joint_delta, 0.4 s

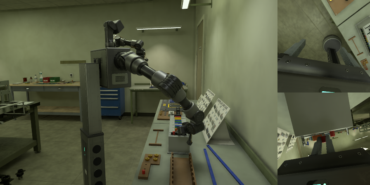R joints 21 71 -67 75 -30 57 15, 349 -435 135, 18 89 -42, -98 20 0, 14. L joints 132 39 -131 100 -73 29 144, 520 361 478, 0 0 -100, 0 -100 0, 110. Torso joints 921. Base. Camera -549 -1492 605, 48 86 -15, 87 -49 -2

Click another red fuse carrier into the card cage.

R508483486471494510486493 L499498500498500501500500 B500500500
